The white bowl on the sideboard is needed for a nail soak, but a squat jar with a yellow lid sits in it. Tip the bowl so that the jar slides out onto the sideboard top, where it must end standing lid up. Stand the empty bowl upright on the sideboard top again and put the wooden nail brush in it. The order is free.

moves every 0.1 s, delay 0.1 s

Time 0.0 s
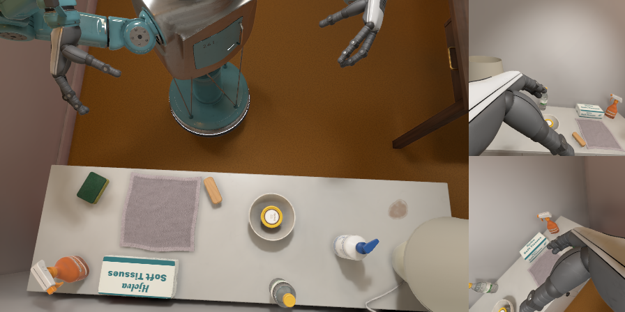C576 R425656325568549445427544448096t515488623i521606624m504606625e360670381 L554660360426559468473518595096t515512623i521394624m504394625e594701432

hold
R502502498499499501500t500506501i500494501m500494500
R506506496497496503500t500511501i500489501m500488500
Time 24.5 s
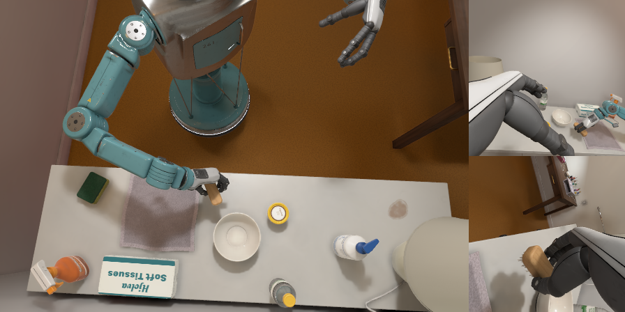C576 R483747283514593465593500537031t515523624i522569625m504569625e396714325 L554660360426559468473518595096t515512623i521394624m504394625e594701432

R526493452500513500500e542495484
R526496451499513500500
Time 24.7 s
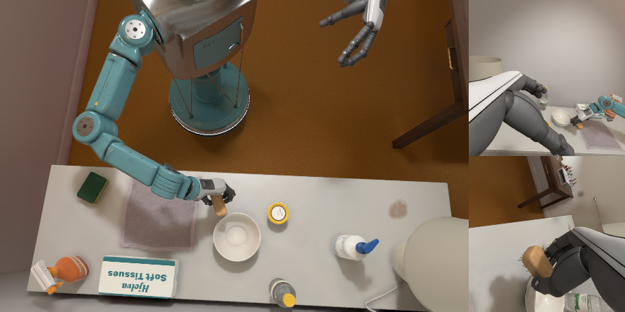C576 R489745271510593465597500526031t515523624i522569625m504569625e404713321 L554660360426559468473518595096t515512623i521394624m504394625e594701432

R525498451499513500500
R524500453499512500500
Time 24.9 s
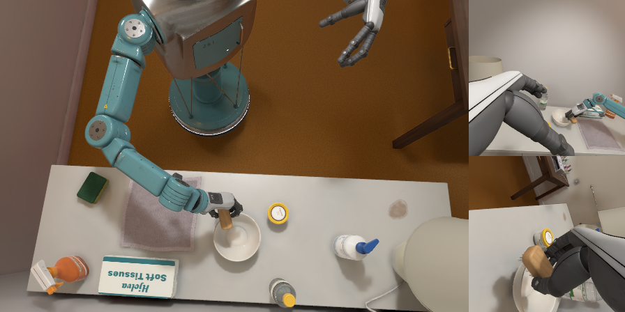C576 R493745263507593464598500519031t515523624i522569625m504569625e415713319 L554660360426559468473518595096t515512623i521394624m504394625e594701432

R520505463499510500500
R514510474499507500500
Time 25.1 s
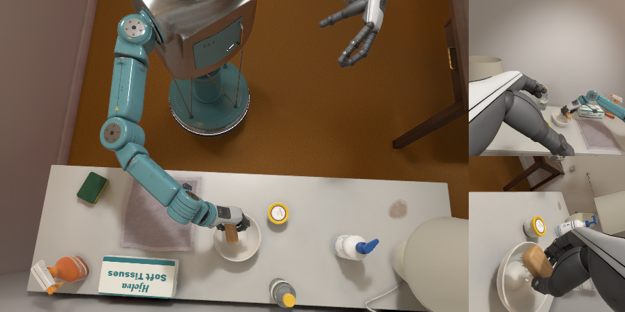C576 R498745255505593464599500512031t515523624i522569625m504569625e424711318 L555660360426559468473518595096t515512623i521394624m504394625e594701432

R507512485499504500500
R503510494
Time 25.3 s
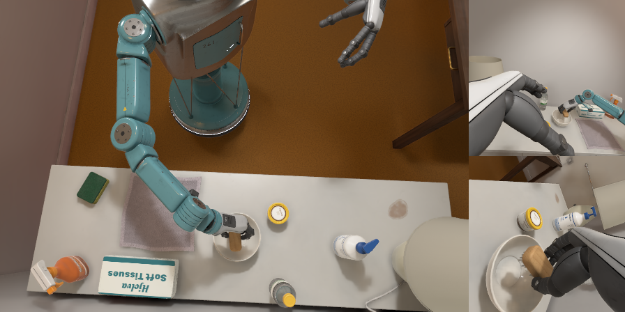C576 R500748252503593464600500509031t515523624i522569625m504569625e429712318 L555660360426559468473518595096t515512623i521394624m504394625e594701432

R500506499
hold
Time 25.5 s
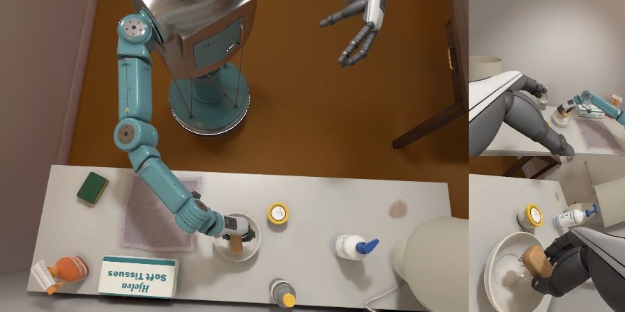C576 R500749251503593463600500508031t515523624i522569625m504569625e429712318 L554660360426559468473518595096t515512623i521394624m504394625e594701432

hold
hold
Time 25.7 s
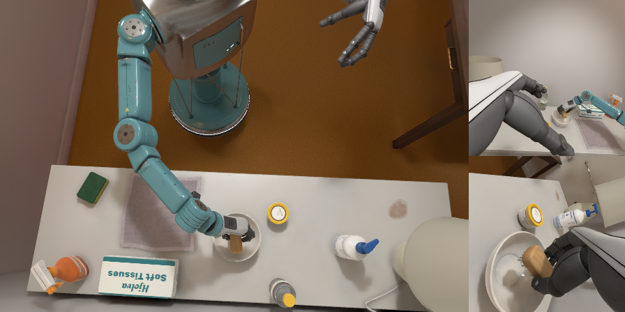C576 R500749251503593463600500508031t515523624i522569625m504569625e429712318 L555660360426559468473518595096t515512623i521394624m504394625e594701432

R500506500
R500513500
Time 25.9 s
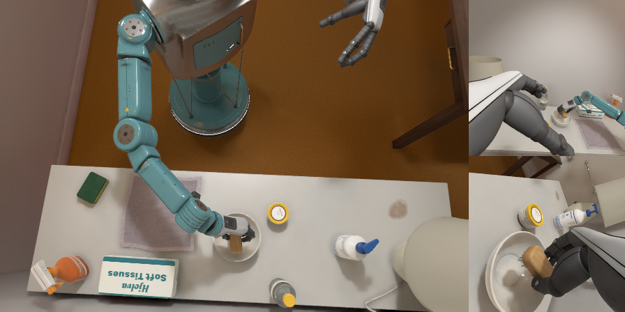C576 R500750251503593463600500508031t515523624i522569625m504569625e429713318 L554660360426559468473518595096t515512623i521394624m504394625e594701432

R500521500
R499524501
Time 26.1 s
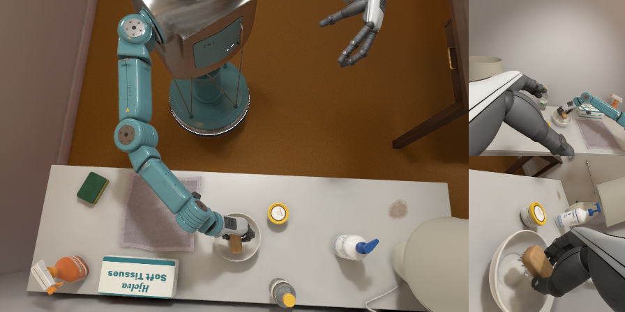C576 R500756251503593463600500508031t515523624i522569625m504569625e429715318 L554660360426559468473518595096t515512623i521394624m504394625e594701432

R499522501
R499517500
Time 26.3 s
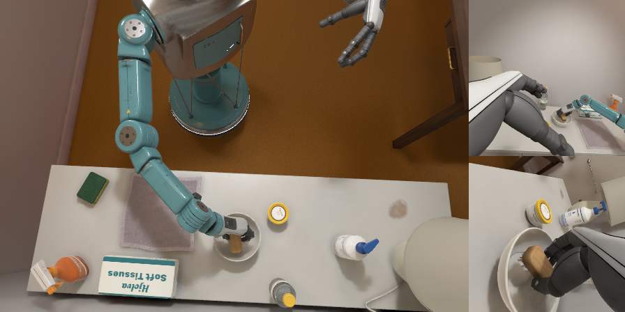C576 R499759252503593463600500508031t515523624i522569625m504569625e429717319 L554660360426559468473518595096t515512623i521394624m504394625e594701432

R501512500
R500510500t501515497i499490498m500496499
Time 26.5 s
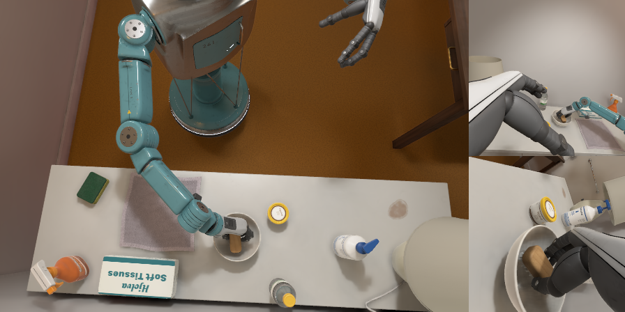C576 R499762252503593463600500508031t515523624i522569625m504569625e429719319 L554660360426559468473518595096t515512623i521394624m504394625e594701432

R500506500t500505499i500497499m500498499
Rt500499500i500501500m500501500
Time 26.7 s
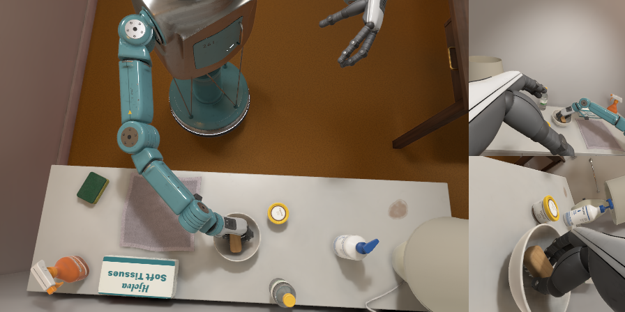C576 R499763251503593463600500508031t515523624i521569625m504570625e429719319 L554660360426559468473518595096t515512623i521394624m504394625e594701432

R500501500t500499500i500501500m500501500
Rt500498500i500502500m500502500
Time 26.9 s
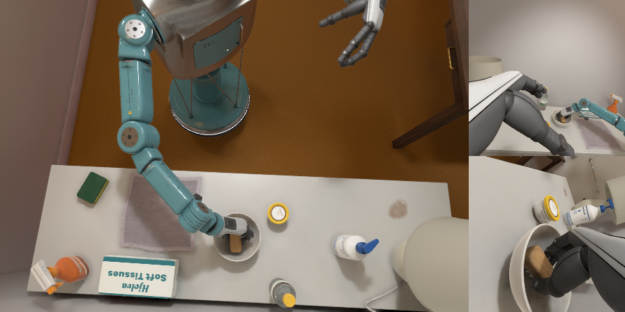C576 R499764251503593463600500508034t515522624i522570625m504571625e429719319 L554660360426559468473518595096t515512623i521394624m504394625e594701432

Rt500498500i500502500m500503500
Rt500494500i500506500m500506500
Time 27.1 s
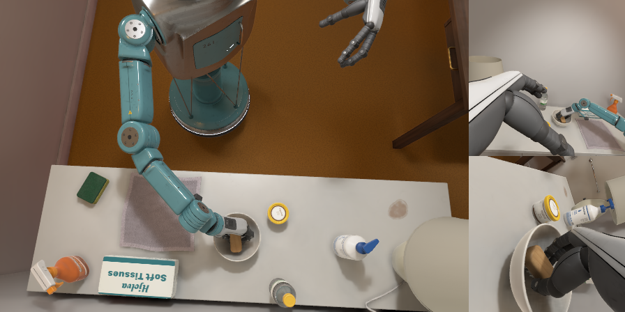C576 R499764251503593463600500508037t515520624i522572625m504573625e429719319 L554660360426559468473518595096t515512623i521394624m504394625e594701432

Rt500492500i500510500m500509500
Ri500508500
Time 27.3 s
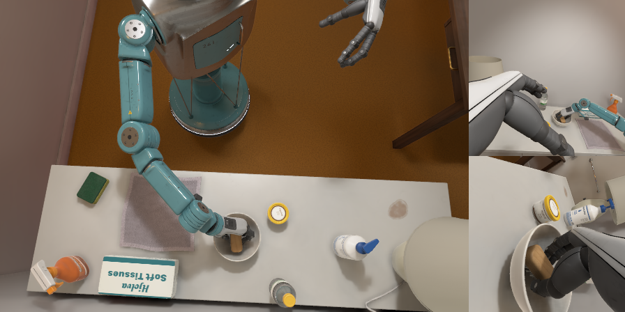C576 R499764251503593463600500508048t515515624i522579625m504579625e429719319 L554660360426559468473518595096t515512623i521394624m504394625e594701432

hold
Rt500498500
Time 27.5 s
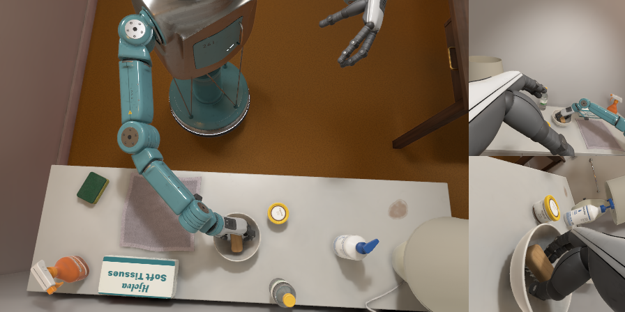C576 R499764251503593463600500508053t515513624i522581625m504581625e429719319 L554660360426559468473518595096t515512623i521394624m504394625e594701432

R500499500
R500498500
R500495500
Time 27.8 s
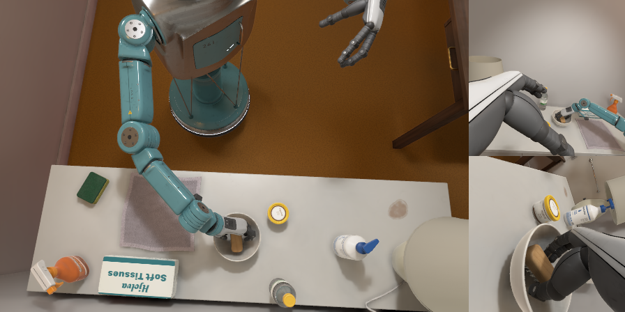C576 R499763252503593463600500508054t515513624i522581625m504581625e429719319 L554660360426559468473518595096t515512623i521394624m504394625e594701432

R500491500e498493498
R500483500
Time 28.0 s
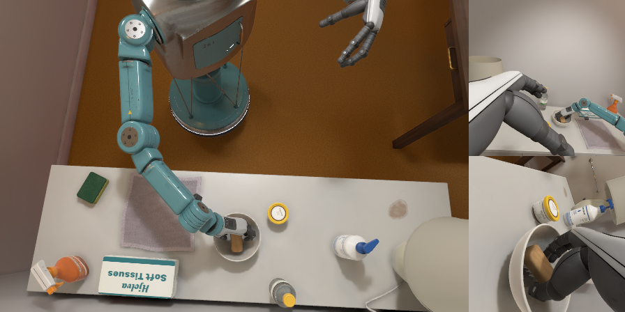C576 R499762252503593463600500509054t515513624i522581625m504581625e429718319 L554660360426559468473518595096t515512623i521394624m504394625e594701432

R500475500
R499466503
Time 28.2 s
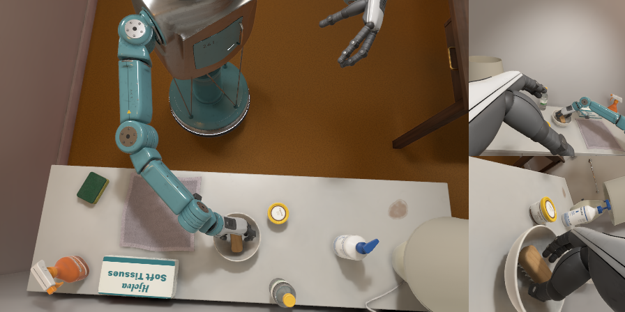C576 R499758251503593463600500508054t515513624i522581625m504581625e428716318 L555660360426559468473518595096t515512623i521394624m504394625e594701432

R497459507
R493458514
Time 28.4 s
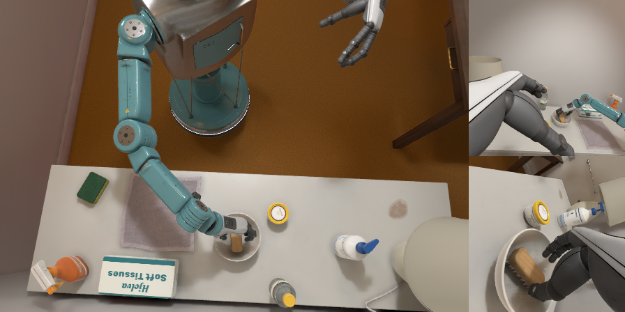C576 R499748253503593463600500508054t515513624i522581625m504581625e426712318 L554660360426559468473518595096t515512623i521394624m504394625e594701432

R490462520
R489469521
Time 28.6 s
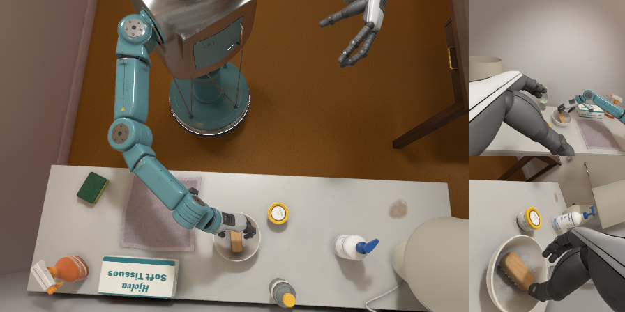C576 R497740257503593463600500508054t515513624i522581625m504581625e422710318 L554660360426559468473518595096t515512623i521394624m504394625e594701432

R491476517e482489501
R494484512
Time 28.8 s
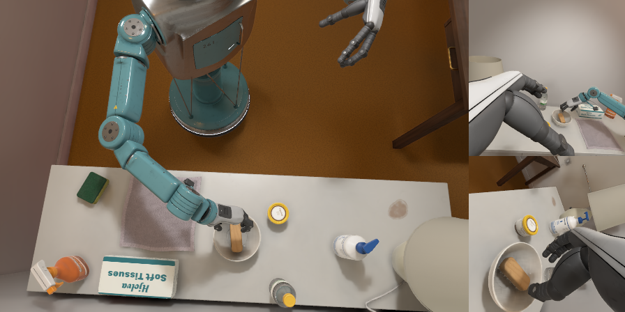C576 R495736260503593462600500508054t515513624i522581625m504581625e417708318 L554660360426559468473518595096t515512623i521394624m504394625e594701432

R496491507
R498496503
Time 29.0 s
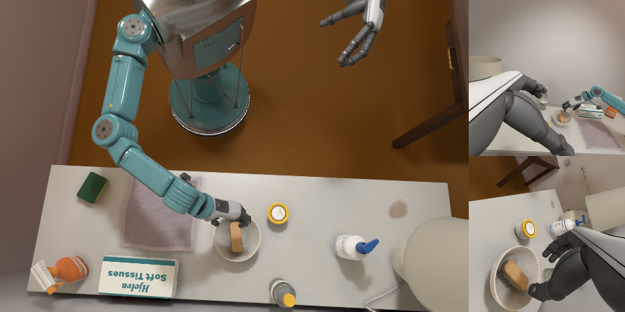C576 R494733262503593463600500508054t515513624i522581625m504581625e416707318 L554660360426559468473518595096t515512623i521394624m504394625e594701432

hold
hold
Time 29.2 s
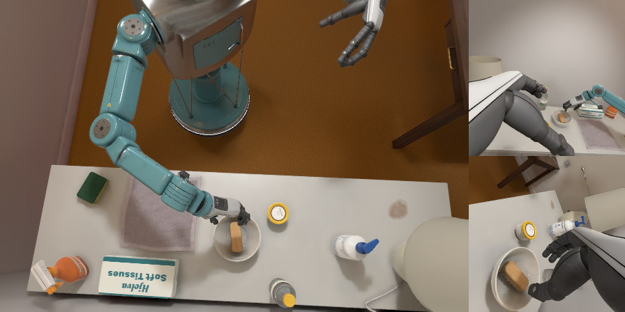C576 R494732263503593463600500508054t515513624i522581625m504581625e415707318 L554660360426559468473518595096t515512623i521394624m504394625e594701432

hold
R500500500
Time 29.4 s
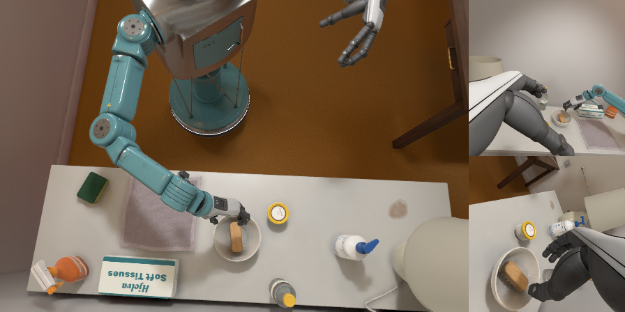C576 R494732262503593463600500508054t515513624i522581625m504581625e415707318 L554660360426559468473518595096t515512623i521394624m504394625e594701432

hold
hold
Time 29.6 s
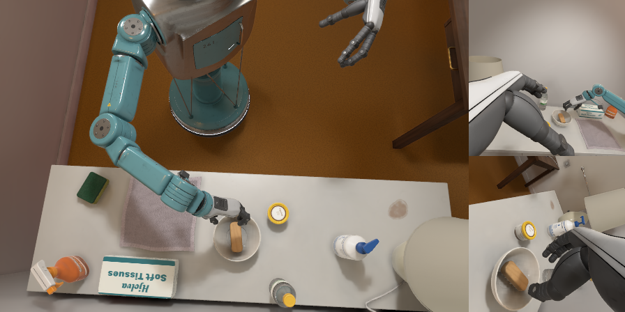C576 R494732263503593463600500508054t515513624i522581625m504581625e415707318 L554660360426559468473518595096t515512623i521394624m504394625e594701432

hold
hold
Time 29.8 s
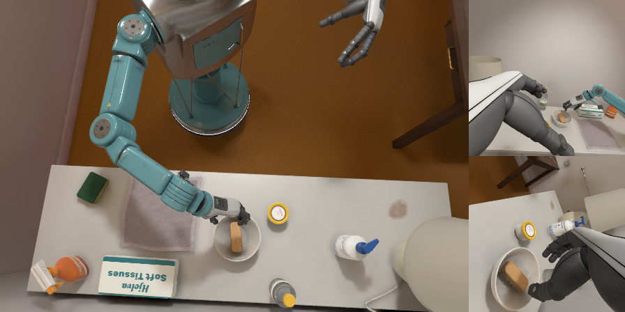C576 R494732263503593463600500508054t515513624i522581625m504581625e415707318 L554660360426559468473518595096t515512623i521394624m504394625e594701432

hold
hold
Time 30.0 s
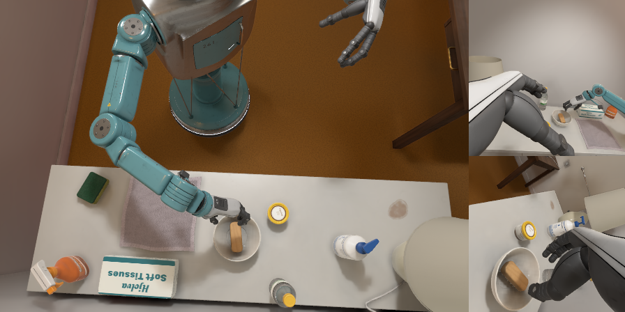C576 R494732263503593463600500508054t515513624i522581625m504581625e415707318 L554660360426559468473518595096t515512623i521394624m504394625e594701432

done
